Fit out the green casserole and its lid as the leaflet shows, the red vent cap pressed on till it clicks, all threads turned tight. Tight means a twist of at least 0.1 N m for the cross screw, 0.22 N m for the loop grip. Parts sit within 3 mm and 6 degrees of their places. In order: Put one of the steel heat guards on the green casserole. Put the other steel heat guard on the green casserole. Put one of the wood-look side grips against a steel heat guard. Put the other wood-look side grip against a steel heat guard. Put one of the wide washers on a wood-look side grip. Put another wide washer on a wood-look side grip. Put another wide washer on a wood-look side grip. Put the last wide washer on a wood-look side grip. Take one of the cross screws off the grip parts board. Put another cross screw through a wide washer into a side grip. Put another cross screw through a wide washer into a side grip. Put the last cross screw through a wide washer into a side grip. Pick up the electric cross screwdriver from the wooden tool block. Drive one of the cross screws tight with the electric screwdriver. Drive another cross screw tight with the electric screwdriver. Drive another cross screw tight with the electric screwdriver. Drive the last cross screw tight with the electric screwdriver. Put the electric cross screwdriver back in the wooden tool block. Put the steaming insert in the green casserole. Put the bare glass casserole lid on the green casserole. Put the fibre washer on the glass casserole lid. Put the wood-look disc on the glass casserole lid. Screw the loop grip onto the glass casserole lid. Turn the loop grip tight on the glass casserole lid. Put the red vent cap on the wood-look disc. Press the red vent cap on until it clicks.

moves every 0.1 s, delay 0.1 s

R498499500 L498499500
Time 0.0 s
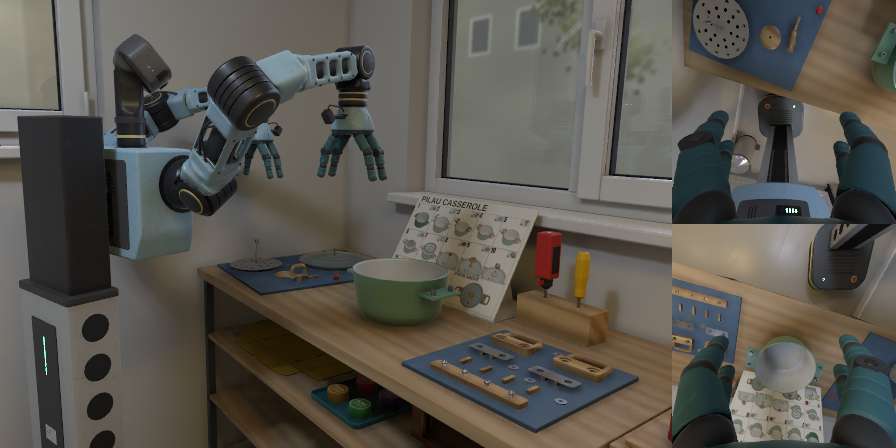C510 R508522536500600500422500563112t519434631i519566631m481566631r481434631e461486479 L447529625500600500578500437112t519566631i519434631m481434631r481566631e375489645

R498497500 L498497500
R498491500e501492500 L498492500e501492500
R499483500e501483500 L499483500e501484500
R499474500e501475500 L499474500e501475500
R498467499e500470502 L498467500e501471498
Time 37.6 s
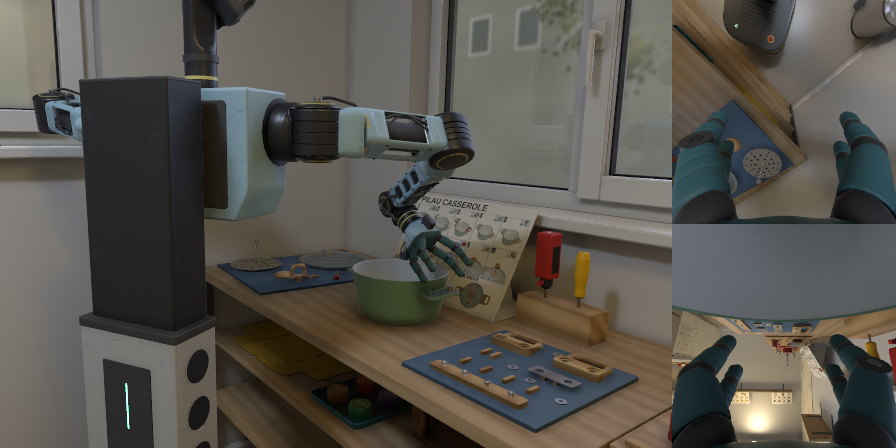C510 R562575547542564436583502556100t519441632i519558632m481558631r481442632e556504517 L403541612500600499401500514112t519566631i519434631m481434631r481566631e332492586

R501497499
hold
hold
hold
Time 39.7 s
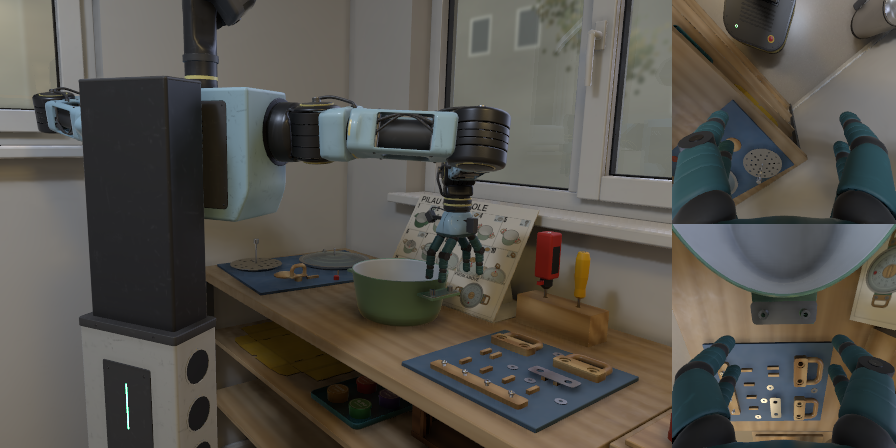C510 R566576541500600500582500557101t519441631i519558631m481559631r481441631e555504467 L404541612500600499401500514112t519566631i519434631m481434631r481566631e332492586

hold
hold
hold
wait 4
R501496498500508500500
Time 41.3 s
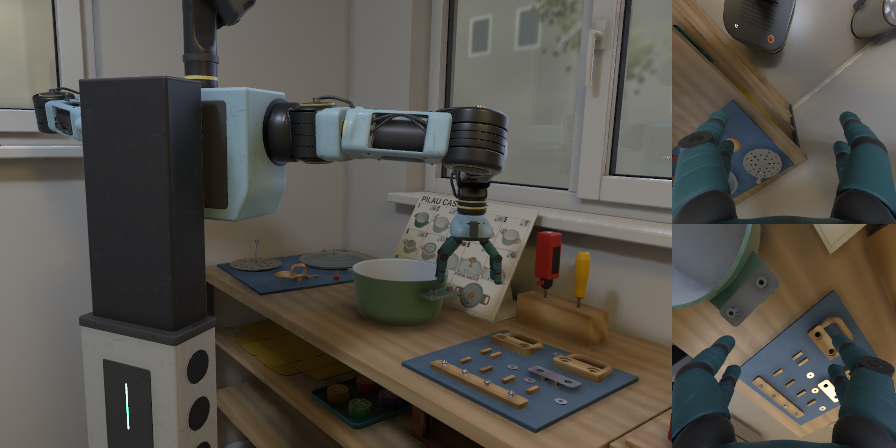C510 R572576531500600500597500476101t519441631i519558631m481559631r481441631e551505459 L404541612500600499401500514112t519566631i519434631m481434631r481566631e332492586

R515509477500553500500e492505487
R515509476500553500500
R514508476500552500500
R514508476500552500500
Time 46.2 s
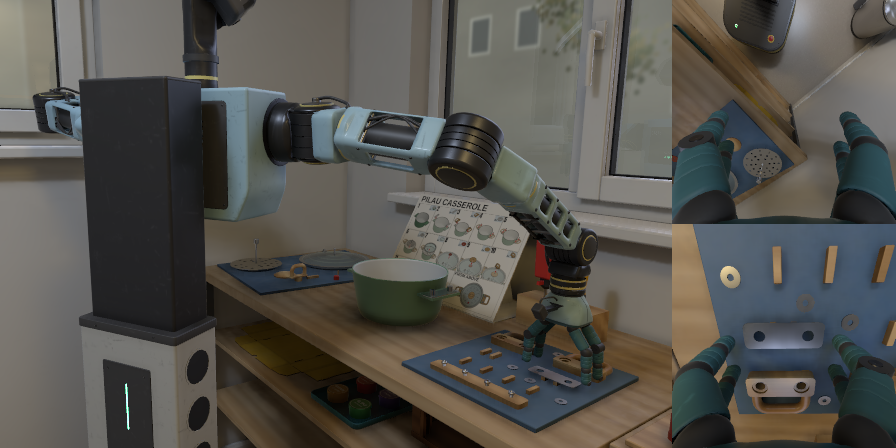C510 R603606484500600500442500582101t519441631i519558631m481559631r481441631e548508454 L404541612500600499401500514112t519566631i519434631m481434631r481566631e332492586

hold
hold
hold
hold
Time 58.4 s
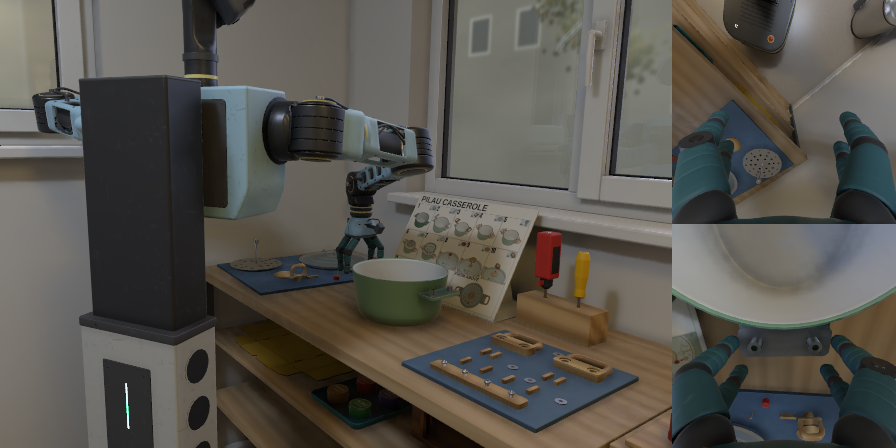C510 R518590611500600500418500443101t519443631i519560630m481554632r481446632e539511541 L403541612500600499401500514112t519566631i519434631m481434631r481566631e332491586

hold
Rt500501500
Ri500498501
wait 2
R500486498500501500500t500498500i500501500m500502499r500498499
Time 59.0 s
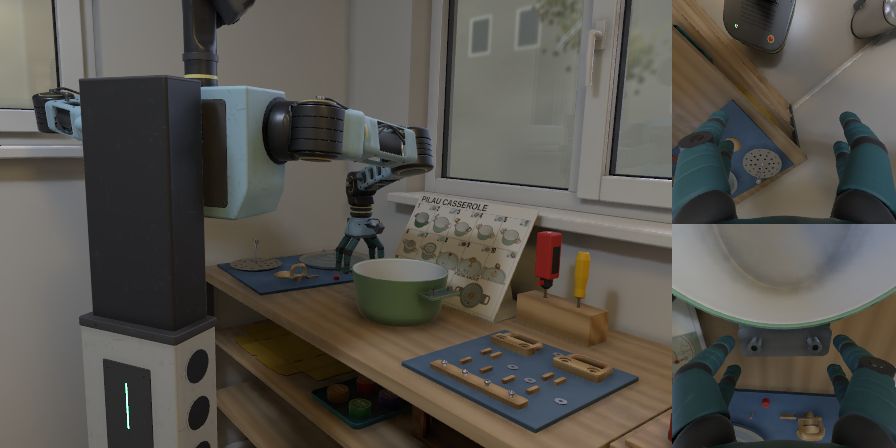C510 R518590611500600500418500443102t519441631i519559631m481558632r481442632e539511541 L403541612500600499401500514112t519566631i519434631m481434631r481566631e332491586

R502473497500503500500
R511458488500510500500m500502500
R523453475500518500500i500501500r500499500
R537463459500525500500
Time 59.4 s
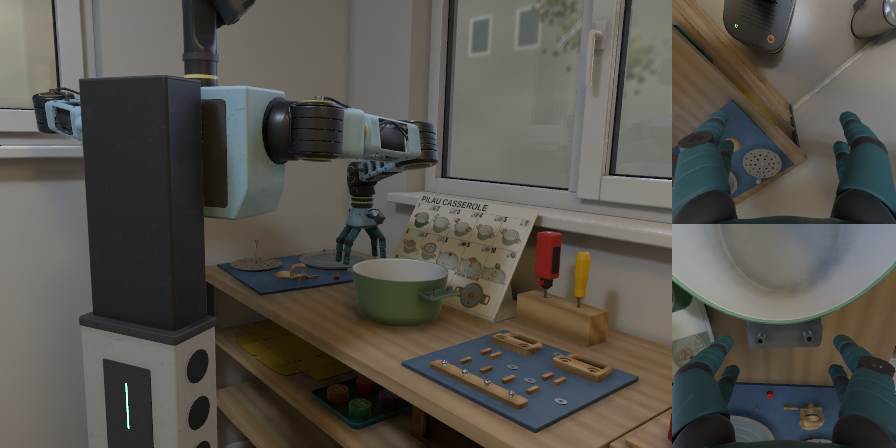C510 R520579608500600500413500450105t519439631i519560631m481561631r481440631e544506537 L403542612500600499401500514112t519566631i519434631m481434631r481566631e332492586

R549478447499528500500
R556491439499529500500
R560497436499530501500
R560499435499530501500
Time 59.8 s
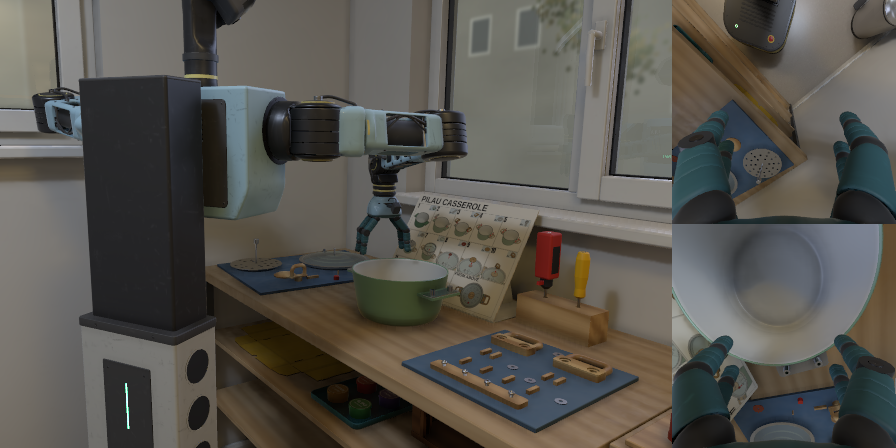C510 R536574591500600501402501479106t519439631i519561631m481561631r481439631e555503518 L403541612500600499401500514112t519566631i519434631m481434631r481566631e332492586

R560500434499530501500
R560500434499530500500
R560501434499530500500
R560500435499530500500
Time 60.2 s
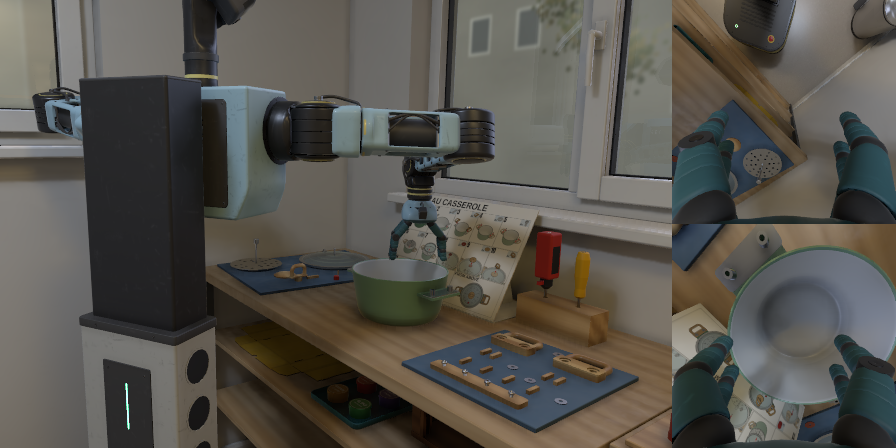C510 R555574570500600501401500512106t519439631i519561631m481561631r481439631e560503495 L403541612500600499401500514112t519566631i519434631m481434631r481566631e332491586

R560501435499530500500
R559503435499530500500
R558508435499530500500
R556520438499529500500
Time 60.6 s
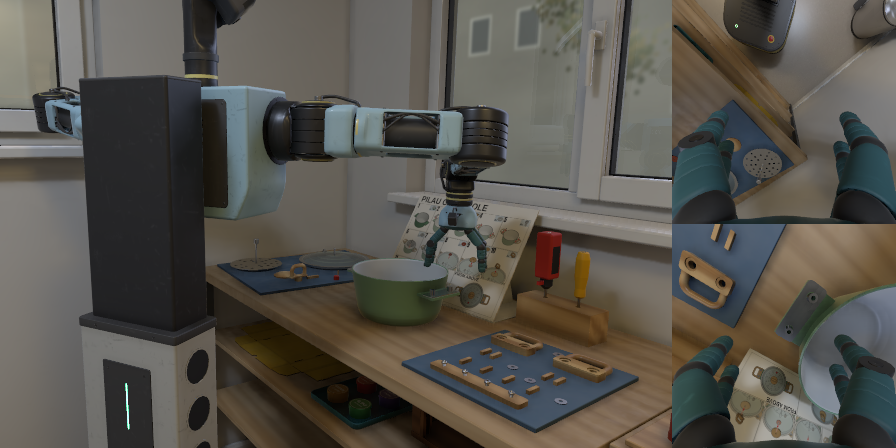C510 R574575550499600501410499544106t519439631i519561631m481561631r481439631e558503476 L404541612500600499401500514112t519566631i519434631m481434631r481566631e332491586

R552533442499529499500
R549544447499529499500
R545548451499528499500
R538543458499524499500
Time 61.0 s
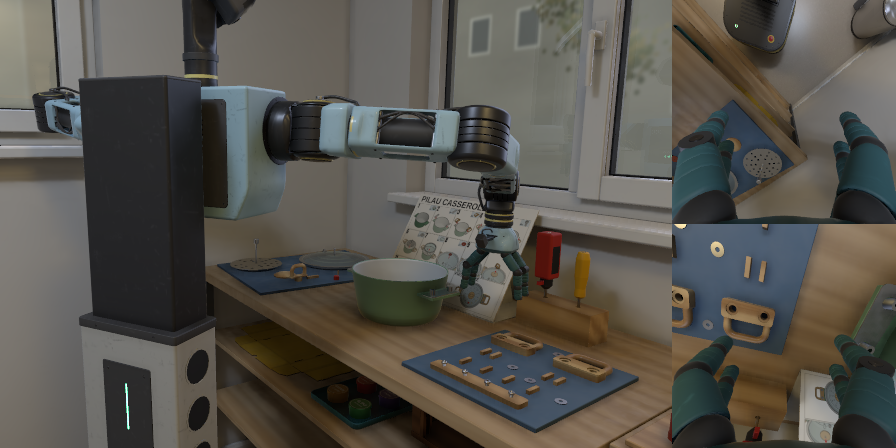C510 R590587532499600500429499570106t519439631i519561631m481561631r481439631e556504470 L404541612500600499401500514112t519566631i519434631m481434631r481566631e332491586

R529534467500519499500
R518521479500512498500
hold
hold
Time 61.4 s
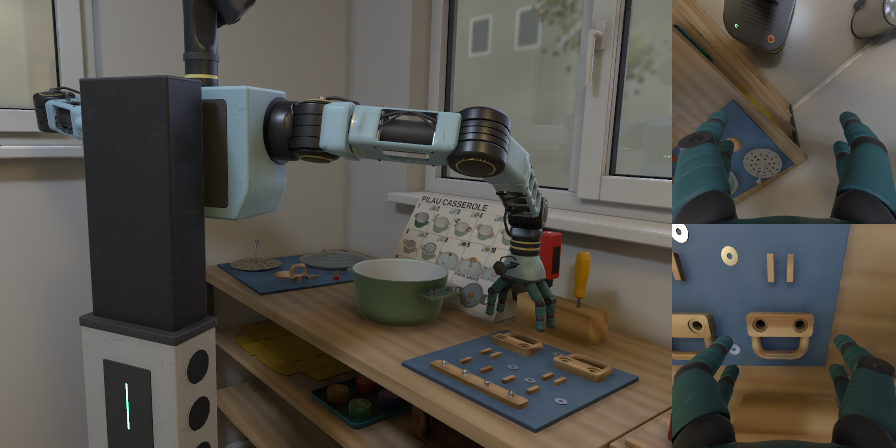C510 R598596524500600500441500581106t519439631i519561631m481561631r481439631e556505470 L404541612500600499401500514112t519566631i519434631m481434631r481566631e332491586

hold
R499500500500500500500
hold
hold
hold
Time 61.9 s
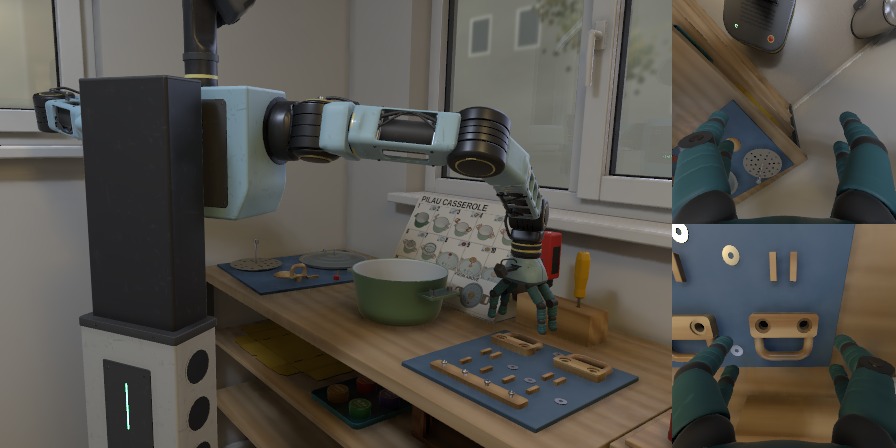C510 R598596524500600500442500581106t519439631i519561631m481561631r481439631e556505470 L404541612500600499401500514112t519566631i519434631m481434631r481566631e332491586

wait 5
R498508498t500503501i500497501m500498501r500503501
R497517497t500509502i500489502m500489502r500512502
R496525496500501500500t500504501i500495501m500496501r500505501
R497527497t500509501i500487502m500487502r500513502
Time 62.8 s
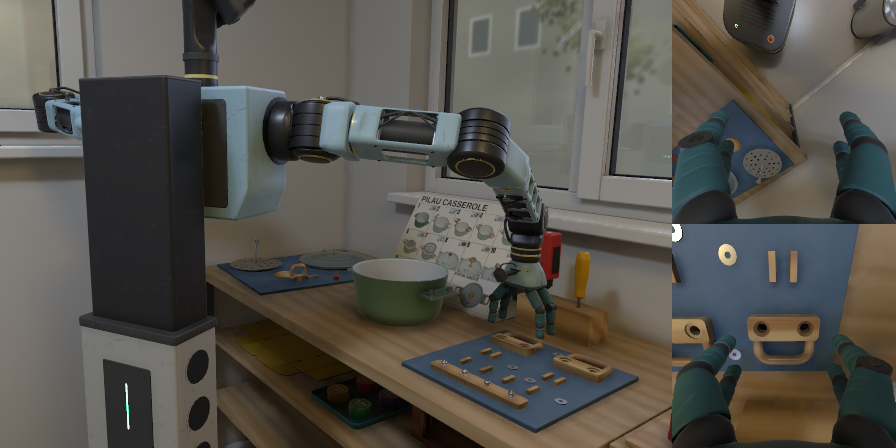C510 R597601523500600500442500581093t519445632i519554633m481555633r481446632e557506472 L404541612500600499401500514112t519566631i519434631m481434631r481566631e332491586

R498523498t500497499i500504499m500503499r500496499
R499516499m500504498
R499509499i500507498
hold
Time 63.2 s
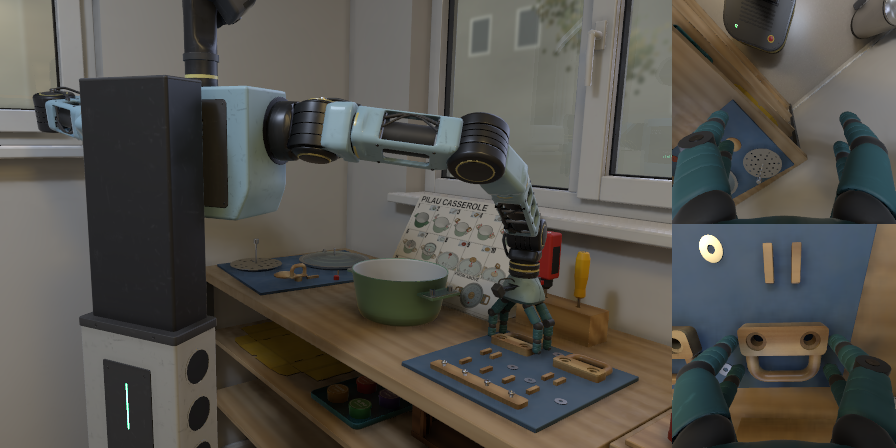C510 R597607523500600500443500582098t519443631i519557632m481556632r481444632e557508475 L404541612500600499401500514112t519566631i519434631m481434631r481566631e332491586

hold
Rt500506500i500495500m500495500r500504500
Rt500512500i500488500m500488500r500511500
Rm500488500
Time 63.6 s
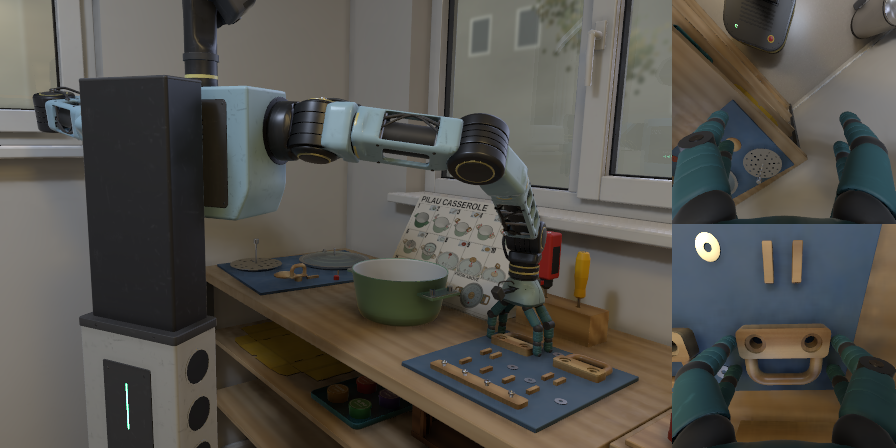C510 R597607523500600500442500582091t519447631i519554631m481554631r481446632e557508475 L404541612500600499401500514112t519566631i519434631m481434631r481566631e332491586

Rt500501500i500494500m500489500r500510499
Rt500503500i500495501m500497500r500501500
Rt500510501i500485502m500488501r500510501
Rt500518501i500476501m500479501r500521501
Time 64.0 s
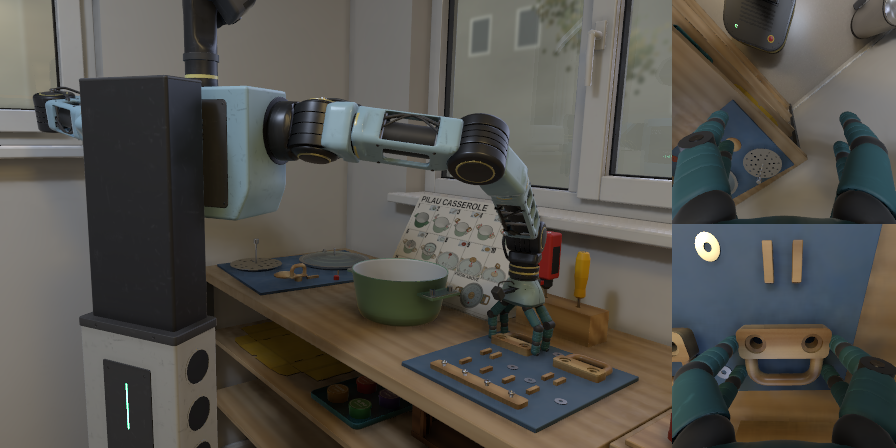C510 R597607523500600500442500582087t519449631i519552631m481549631r481451631e557508475 L404541612500600499401500514112t519566631i519434631m481434631r481566631e332491586

Rt500519500i500474500m500476500r500523500
Rr500522500
Rt500518500i500474500
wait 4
R498499500
hold
hold
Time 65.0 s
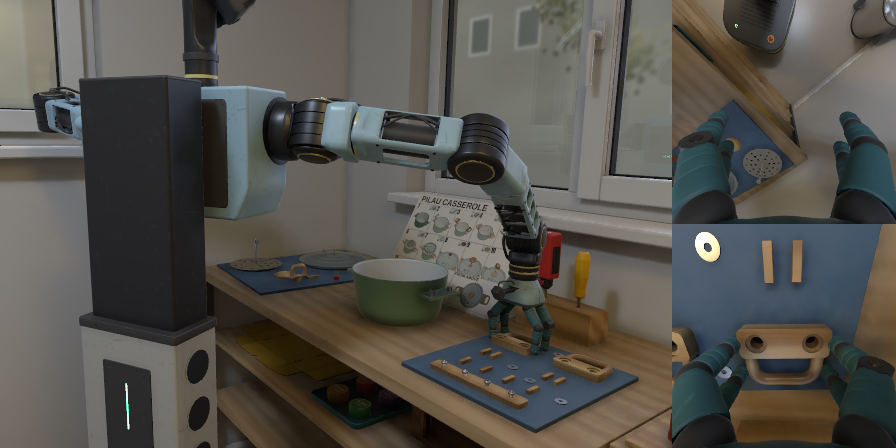C510 R597607523500600500443500582086t519450631i519552631m481549631r481452632e557508475 L404541612500600499401500514112t519566631i519434631m481434631r481566631e332491586

hold
R499493500
R499486500500498500500
R499482500500488500500
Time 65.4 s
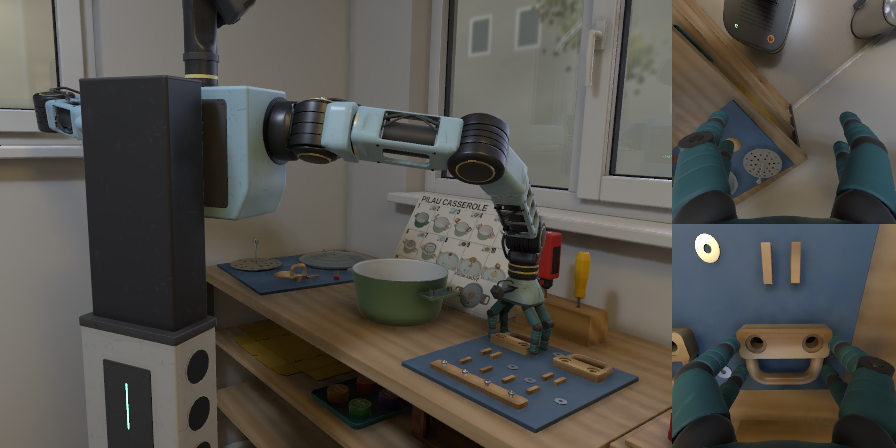C510 R597606523500600500442500582086t519450631i519552631m481549631r481452632e557507474 L404541612500600499401500514112t519566631i519434631m481434631r481566631e332491586

R497482501500475500500
R496482501500462500500
R494483503500454500500
R493483503500450500500
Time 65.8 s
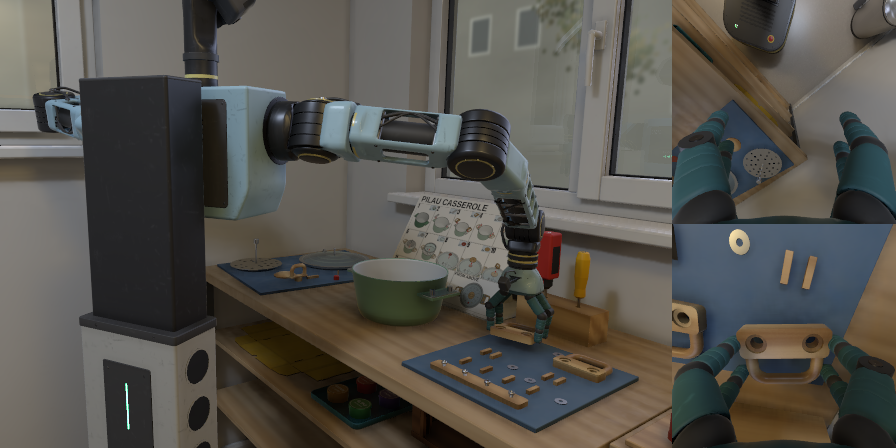C510 R596600523500600500418500557086t519450631i519552631m481549631r481452632e556506471 L404541612500600499401500514112t519566631i519434631m481434631r481566631e332491586

R490484505500449500500
R489485505500449500500
R488486506500449500500
R488486506500448500500
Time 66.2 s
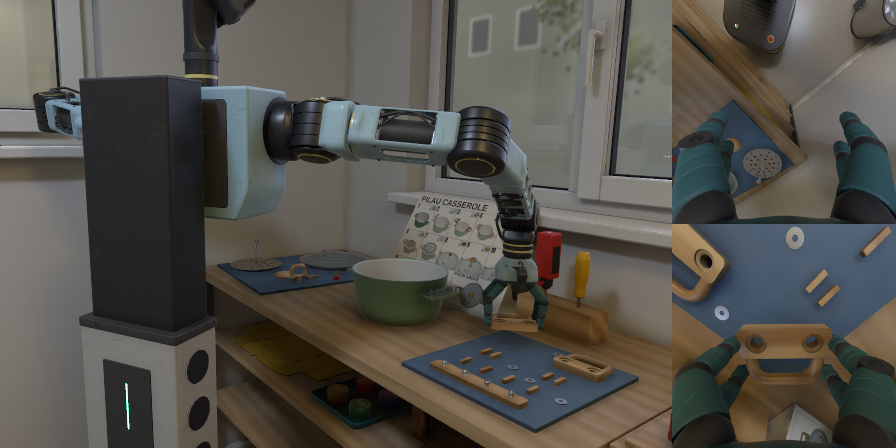C510 R593596525500600500400500504086t519450631i519552631m481549631r481452632e556505469 L404541612500600499401500514112t519566631i519434631m481434631r481566631e332491586

R488486506500448500500
R488487506500448500500
R487487506500448500500
R487487506500448500500
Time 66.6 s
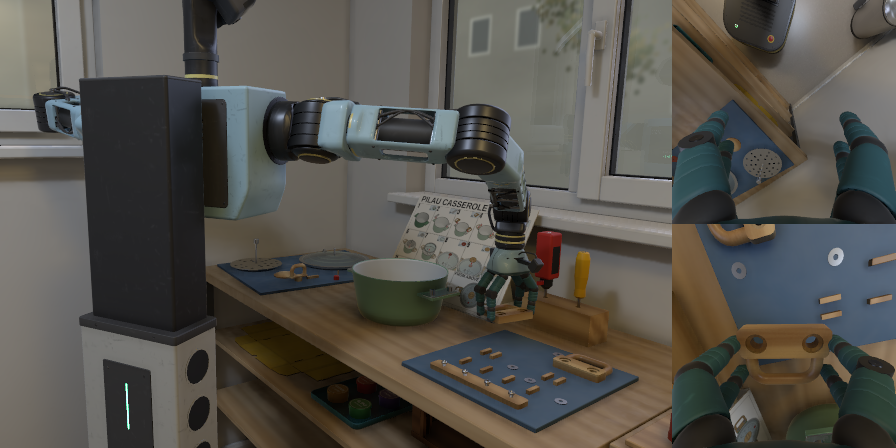C510 R590592527500600500414500448086t519450631i519552631m481549631r481452632e555504467 L404541612500600499401500514112t519566631i519434631m481434631r481566631e332491586

R487486506500448500500
R488486506500448500500
R488486506500448500500
R488487506500449500500
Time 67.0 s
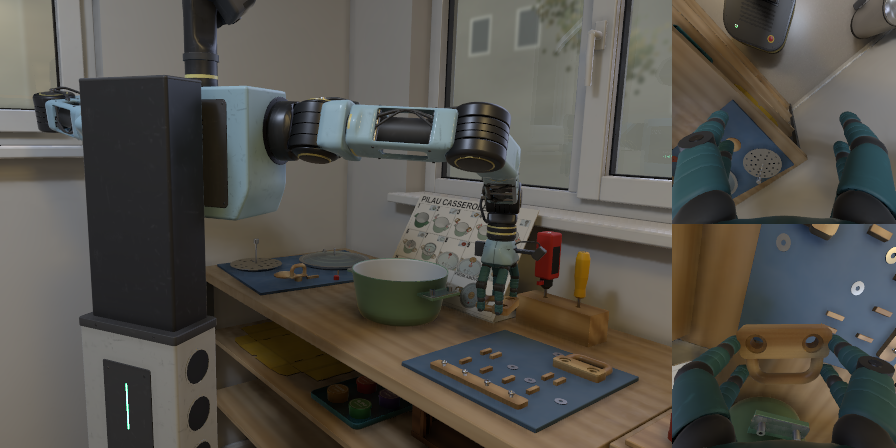C510 R586587530500600500457500410086t519450631i519552631m481549631r481452632e555503466 L404541612500600499401500514112t519566631i519434631m481434631r481566631e332491586

R488487506500449500500
R487487506500448501500
R487487506500448501500
R487487506500448500500
